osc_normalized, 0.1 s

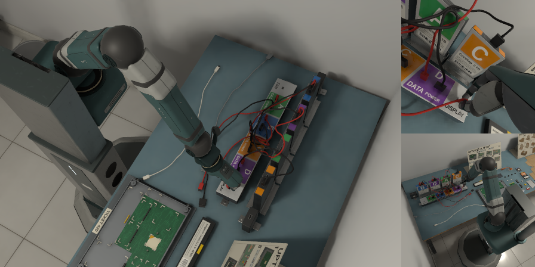R 26 -521 70, 2 14 -99, -10 -99 -14, 0, tips 15 38 124, 16 57 125, 7 46 63. Base. Camera -406 -781 1431, 35 28 -89, 49 -87 -7

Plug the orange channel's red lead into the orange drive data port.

[0.000, 0.001, -0.010, 0.000, 0.000, 0.000, 1.00, 0.000, 0.000, 0.000, 0.000, 0.000, 0.000, 0.000, 0.000, 0.000, 0.000, 0.000, 0.000]
